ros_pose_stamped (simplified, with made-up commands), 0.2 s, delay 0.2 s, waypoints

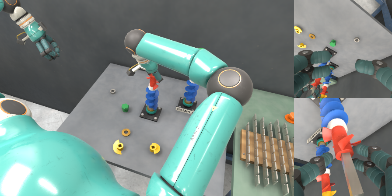R 564 44 249, 51 -1 -86, 37 91 20, 30, tips 0 -24 146, 12 26 147, -12 19 145. L 404 419 279, 22 -45 -87, 71 69 -18, 32, tips 0 25 130, 12 -24 131, -12 -24 130. Base. Camera 16 -261 763, 59 36 -72, 55 -84 3
right_pose: {position: {x: 0.5641, y: 0.0438, z: 0.2486}, orientation: {x: 0.207, y: 0.942, z: 0.049, w: 0.258}}
right_gripper: {position: 0.0297}
right_thumb: {thumb_x: 0.0000, thumb_y: -0.0242, thumb_z: 0.1455}
right_index: {index_x: 0.0115, index_y: 0.0260, index_z: 0.1470}
right_middle: {middle_x: -0.0115, middle_y: 0.0192, middle_z: 0.1451}
left_pose: {position: {x: 0.4040, y: 0.4191, z: 0.2788}, orientation: {x: 0.356, y: 0.898, z: -0.173, w: 0.189}}
left_gripper: {position: 0.0323}
left_thumb: {thumb_x: 0.0000, thumb_y: 0.0251, thumb_z: 0.1295}
left_index: {index_x: 0.0115, index_y: -0.0241, index_z: 0.1307}
left_middle: {middle_x: -0.0115, middle_y: -0.0244, middle_z: 0.1304}
base: {forward: 0.0000, left: 0.0000, turn_left: 0.000}

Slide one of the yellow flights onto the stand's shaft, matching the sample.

right_pose: {position: {x: 0.5544, y: 0.0494, z: 0.2636}, orientation: {x: 0.208, y: 0.942, z: 0.049, w: 0.257}}
right_gripper: {position: 0.0320}
right_thumb: {thumb_x: 0.0000, thumb_y: -0.0247, thumb_z: 0.1455}
right_index: {index_x: 0.0115, index_y: 0.0246, index_z: 0.1465}
right_middle: {middle_x: -0.0115, middle_y: 0.0243, middle_z: 0.1465}
left_pose: {position: {x: 0.4039, y: 0.4185, z: 0.2788}, orientation: {x: 0.353, y: 0.900, z: -0.172, w: 0.188}}
left_gripper: {position: 0.0328}
left_thumb: {thumb_x: 0.0000, thumb_y: 0.0251, thumb_z: 0.1296}
left_index: {index_x: 0.0115, index_y: -0.0242, index_z: 0.1316}
left_middle: {middle_x: -0.0115, middle_y: -0.0236, middle_z: 0.1305}
base: {forward: -0.0005, left: -0.0002, turn_left: 0.000}
